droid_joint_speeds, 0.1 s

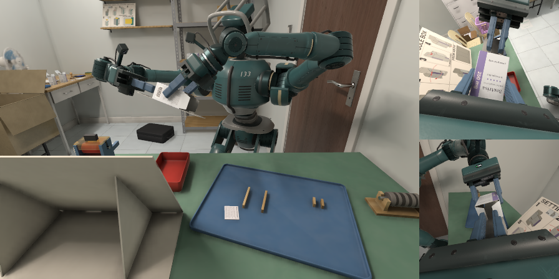R joints 100 40 -87 73 -16 62 -92, 548 -69 288, -1 98 -22, 92 10 37, 16. L joints 125 32 -106 89 -52 44 -44, 546 6 277, 37 -68 -63, -90 -10 -42, 59. Torso joints 251. Base. Camera 1014 382 424, -78 -44 -44, -48 88 -3

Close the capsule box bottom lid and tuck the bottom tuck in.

[0.28, 0.09, -0.47, -0.08, 0.45, 0.13, 1.45, 0.86, 0.00, -0.01, 0.01, -0.03, 0.02, 0.03, -0.01, 0.52, -0.011, 0.000, 0.000, 0.00]
